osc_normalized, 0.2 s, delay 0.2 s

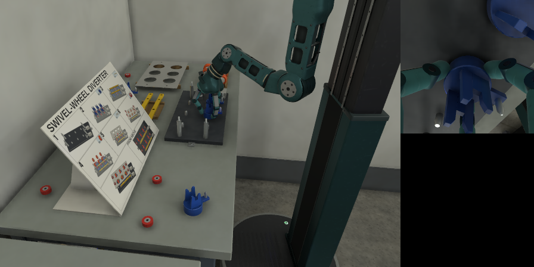R 325 -190 39, 0 1 -100, -99 15 0, 43, tips 0 -30 152, 25 15 152, -26 15 152. Base. Camera 377 877 632, -1 -84 -55, -100 1 1

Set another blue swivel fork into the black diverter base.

[0.001, -0.002, -0.005, -0.002, -0.003, -0.001, 0.44, 0.000, -0.123, 0.045, 0.150, 0.081, 0.075, -0.163, 0.100, 0.087, 0.000, 0.000, 0.000]
